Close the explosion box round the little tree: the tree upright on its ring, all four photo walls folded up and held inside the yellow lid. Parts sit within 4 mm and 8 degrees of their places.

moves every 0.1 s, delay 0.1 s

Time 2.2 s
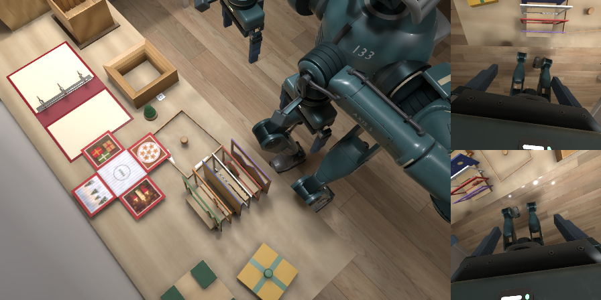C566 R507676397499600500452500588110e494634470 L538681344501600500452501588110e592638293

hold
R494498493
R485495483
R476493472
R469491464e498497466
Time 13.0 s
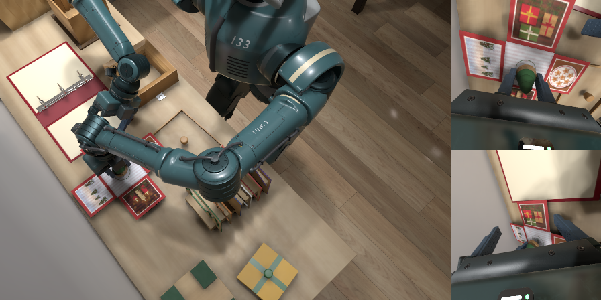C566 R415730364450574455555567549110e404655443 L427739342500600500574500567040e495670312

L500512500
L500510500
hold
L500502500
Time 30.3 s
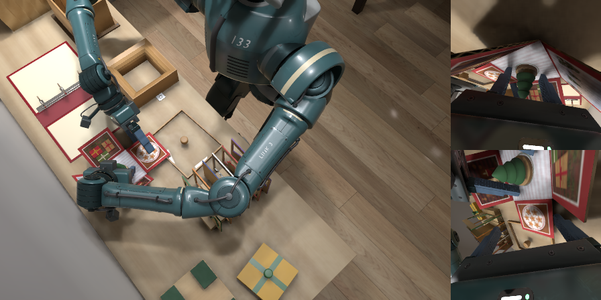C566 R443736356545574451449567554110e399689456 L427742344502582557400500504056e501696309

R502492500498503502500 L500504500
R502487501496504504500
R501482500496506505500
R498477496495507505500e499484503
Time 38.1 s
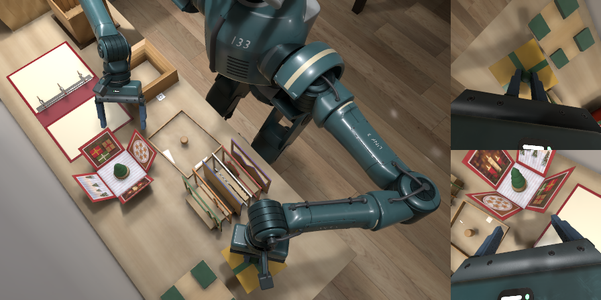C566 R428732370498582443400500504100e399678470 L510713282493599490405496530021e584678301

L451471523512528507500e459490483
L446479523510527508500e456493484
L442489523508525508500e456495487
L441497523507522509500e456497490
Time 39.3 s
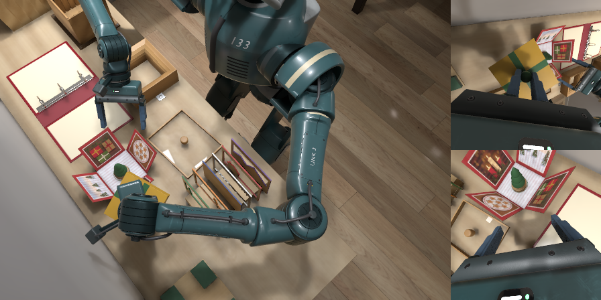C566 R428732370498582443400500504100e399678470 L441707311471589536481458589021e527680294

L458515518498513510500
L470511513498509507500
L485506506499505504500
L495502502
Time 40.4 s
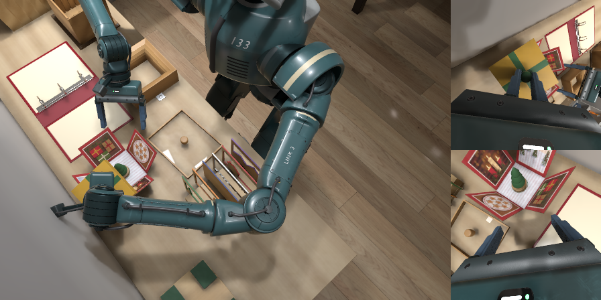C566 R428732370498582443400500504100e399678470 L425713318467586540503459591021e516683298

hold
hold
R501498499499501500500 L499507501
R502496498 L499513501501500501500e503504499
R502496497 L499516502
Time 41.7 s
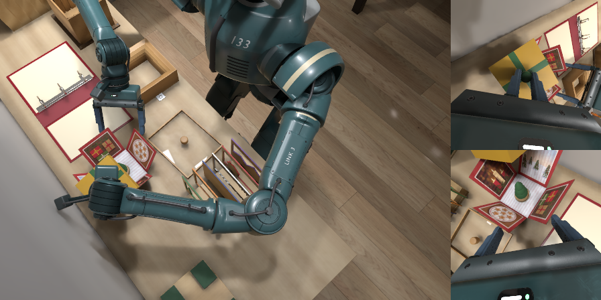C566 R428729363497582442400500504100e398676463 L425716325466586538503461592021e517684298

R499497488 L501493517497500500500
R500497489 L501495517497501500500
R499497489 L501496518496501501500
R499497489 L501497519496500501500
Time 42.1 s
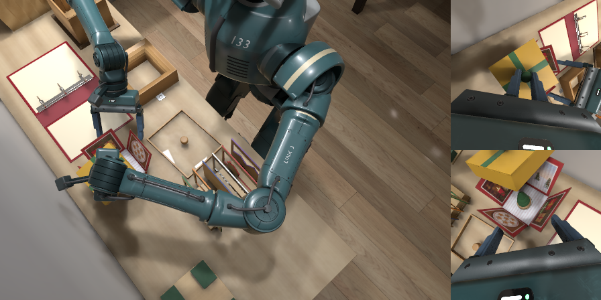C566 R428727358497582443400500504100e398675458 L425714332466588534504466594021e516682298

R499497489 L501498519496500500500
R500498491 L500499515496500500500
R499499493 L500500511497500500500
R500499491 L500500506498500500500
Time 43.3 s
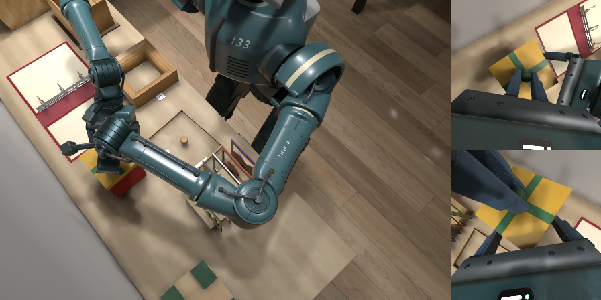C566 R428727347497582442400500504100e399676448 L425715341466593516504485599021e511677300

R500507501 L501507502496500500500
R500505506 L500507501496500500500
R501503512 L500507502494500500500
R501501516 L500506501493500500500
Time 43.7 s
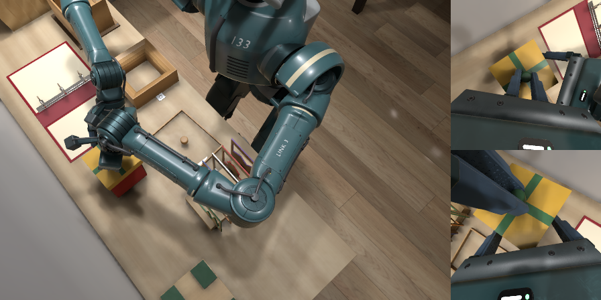C566 R428730349497582442400500504100e398677450 L426718342465593509504492600021e510677301

R501500517 L500506500494500500500
R500500513 L500506498496500500500
R501500507 L500505499
L500503498
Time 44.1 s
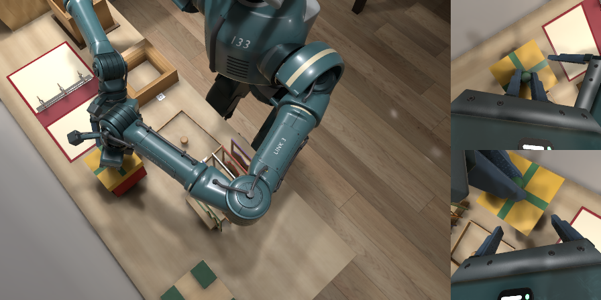C566 R428730355497582442400500505100e398677455 L426720342465594502504500600021e509677302

L500502497
hold
hold
hold
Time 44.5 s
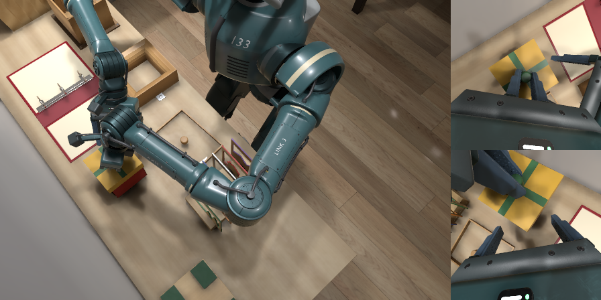C566 R428730355497582442400500504100e398677455 L426721341465594502504499600021e509677301

L500500499500500500525
R500499501 L500497499500500500529
R500495506 L501488500
R501490513e500492513 L502476501499500500530
R501485520e501490519 L504465501
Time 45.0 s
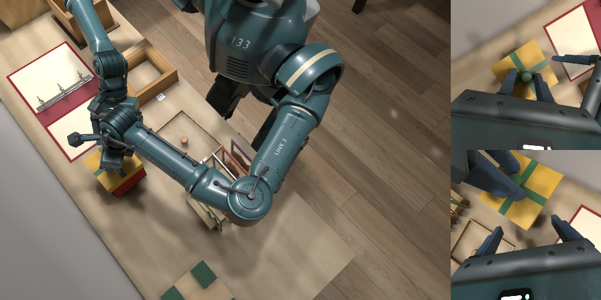C566 R428729356497582442400500504100e398677456 L426719341465594502504499600042e510676301

R502482523e502489522 L506459500500500500519
R501484520 L507464500
R501489514 L505473500
R500495507 L502486500
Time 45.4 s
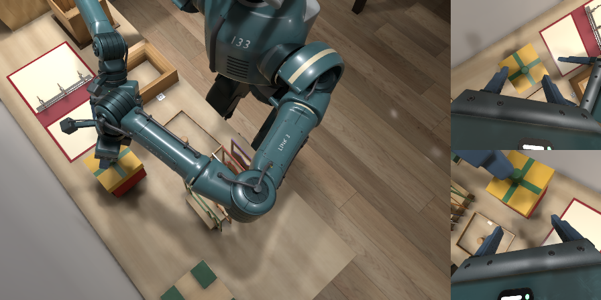C566 R428722365497582442400500504100e399672466 L428702341465593502504500600070e510668302

R500499502
L500500500
hold
hold
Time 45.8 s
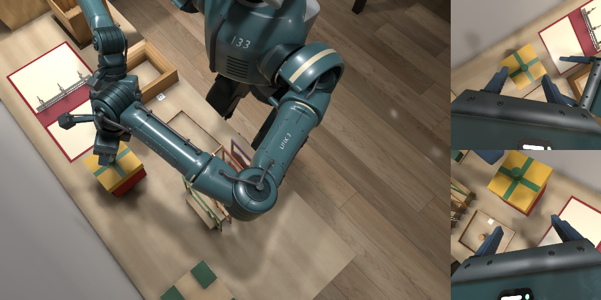C566 R428721366497582442400500504100e399672467 L429700341465594502504500600070e510667302

R500500500
hold
hold
hold
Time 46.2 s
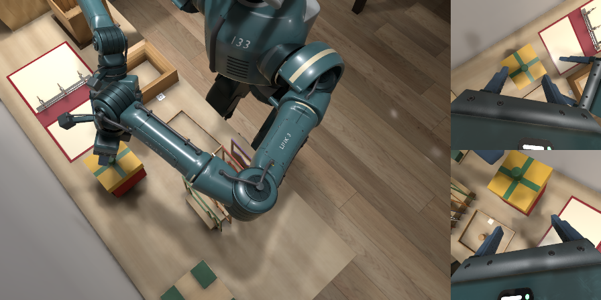C566 R428721366497582442400500504100e399672467 L429700341465594502504500600070e510667302

hold
hold
hold
hold
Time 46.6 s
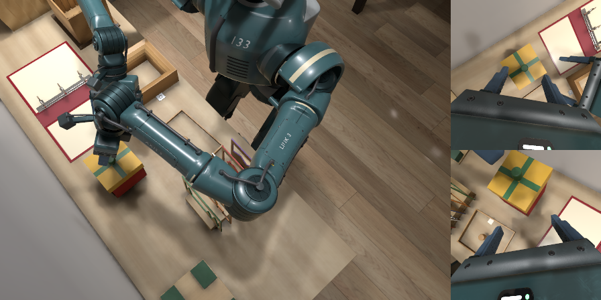C566 R428721366497582442400500504100e399672467 L429700341465594502504500600070e510667302

done
